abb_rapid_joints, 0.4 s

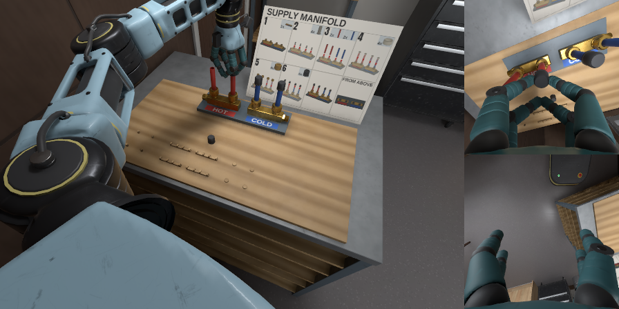R joints 150 54 -130 92 -58 101 119, 447 -320 360, 0 0 -100, 0 100 0, 112, tips 19 -66 131, 19 66 131, -19 66 131, -19 -66 131. L joints 85 61 -73 64 -98 100 -86, 533 474 179, 0 0 -100, 1 -100 0, 16, tips 18 16 130, 19 -17 131, -19 -6 127, -19 5 126. Torso joints 731. Base. Head 44 53. Camera 108 52 563, 43 42 -80, 69 -72 0
T_ROB_R: MoveAbsJ [150.5,53.6,-130.4,91.9,-57.8,101.4,119.3], vmax, fine, tool0;
T_ROB_R: g_MoveTo 111.7;
T_ROB_R: Set_thumb [18.6,-65.9,131.1];
T_ROB_R: Set_index [18.6,65.8,131.2];
T_ROB_R: Set_middle [-18.6,65.8,131.2];
T_ROB_R: Set_ring [-18.6,-65.8,131.2];
T_ROB_L: MoveAbsJ [84.6,60.6,-73.0,64.5,-97.7,99.6,-86.3], vmax, fine, tool0;
T_ROB_L: g_MoveTo 16.4;
T_ROB_L: Set_thumb [18.1,15.9,130.2];
T_ROB_L: Set_index [18.6,-16.8,130.7];
T_ROB_L: Set_middle [-18.6,-5.7,126.5];
T_ROB_L: Set_ring [-18.6,5.0,126.5];
Set_torso [730.9];
Set_base [0.0,0.0,0.0];
Set_head [43.7,52.8];

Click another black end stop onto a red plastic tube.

T_ROB_R: MoveAbsJ [150.4,53.5,-130.3,91.9,-57.7,101.3,119.3], vmax, fine, tool0;
T_ROB_R: Set_thumb [18.6,-65.8,131.2];
T_ROB_R: Set_index [18.6,65.7,131.2];
T_ROB_R: Set_middle [-18.6,65.7,131.2];
T_ROB_R: Set_ring [-18.6,-65.7,131.2];
T_ROB_L: MoveAbsJ [82.8,61.0,-73.2,65.0,-97.6,97.6,-86.1], vmax, fine, tool0;
T_ROB_L: g_MoveTo 1.8;
T_ROB_L: Set_thumb [18.1,-2.1,122.9];
T_ROB_L: Set_index [19.6,12.2,116.4];
T_ROB_L: Set_middle [-18.6,10.1,117.6];
T_ROB_L: Set_ring [-18.6,-10.8,117.5];
